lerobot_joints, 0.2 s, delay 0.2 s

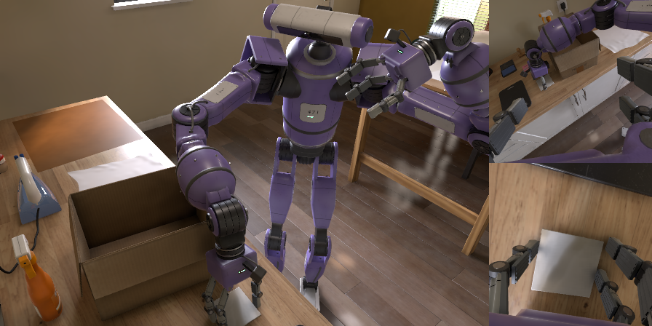R joints 99 50 -77 62 -91 66 -10, 767 -144 19, 21 13 -97, 69 -72 6, 94. L joints 77 68 4 125 -70 86 8, 449 81 423, 28 -76 -58, -94 -35 0, 128. Torso joints 460. Camera 1269 -44 778, -82 -14 -56, -17 99 0
{"right_j1.pos": 99.1, "right_j2.pos": 49.7, "right_j3.pos": -76.6, "right_j4.pos": 62.4, "right_j5.pos": -90.9, "right_j6.pos": 66.4, "right_j7.pos": -9.9, "right_grip.pos": 74, "left_j1.pos": 77.2, "left_j2.pos": 67.9, "left_j3.pos": 4.3, "left_j4.pos": 124.7, "left_j5.pos": -69.7, "left_j6.pos": 85.6, "left_j7.pos": 7.8, "left_grip.pos": 100, "t1.pos": 459.8}

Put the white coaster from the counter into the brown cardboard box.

{"right_j1.pos": 99.8, "right_j2.pos": 50.3, "right_j3.pos": -76.4, "right_j4.pos": 63.2, "right_j5.pos": -90.7, "right_j6.pos": 67.3, "right_j7.pos": -9.6, "right_grip.pos": 70, "left_j1.pos": 77.3, "left_j2.pos": 67.9, "left_j3.pos": 4.3, "left_j4.pos": 124.7, "left_j5.pos": -69.7, "left_j6.pos": 85.6, "left_j7.pos": 7.9, "left_grip.pos": 100, "t1.pos": 459.7}
